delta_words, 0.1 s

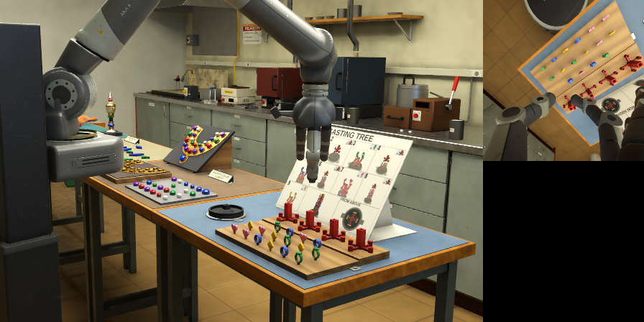R 171 274 1326, 0 100 0, 12 0 99, 27, tips 0 -27 176, 30 125 157, 0 24 178, -30 125 157. Base. Camera 480, 0 19 98, 100 -1 0

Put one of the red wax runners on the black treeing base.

R left 5 down 6 away 48 ccw 13 close 1t500500500i500501500m500500500r500501500 B500500500
